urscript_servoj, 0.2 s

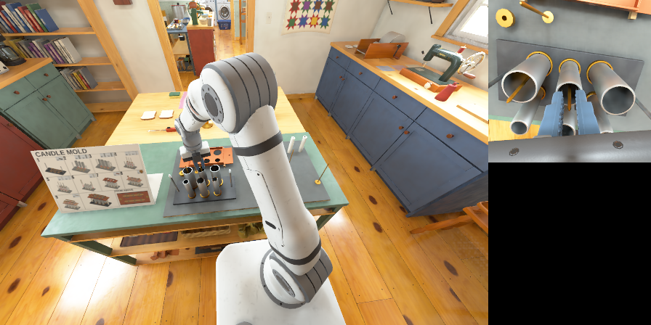R joints -33 28 105 0 46 20, 497 280 166, 0 0 -100, 22 -98 0, 14. Torso joints 511. Base. Head -7 49. Camera 2 141 739, 65 -8 -75, -12 -99 0
servoj([-0.5691, 0.4908, 1.8362, 0.0017, 0.8105, 0.3465])
rq_move(223)
set_torso([0.511])
set_base([0.000, 0.000, 0.0000])
set_head([-0.1221, 0.8550])

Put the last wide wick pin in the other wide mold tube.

servoj([-0.5462, 0.4441, 1.8317, 0.0024, 0.8616, 0.3233])
set_base([0.000, 0.000, 0.0005])
set_head([-0.1202, 0.8549])
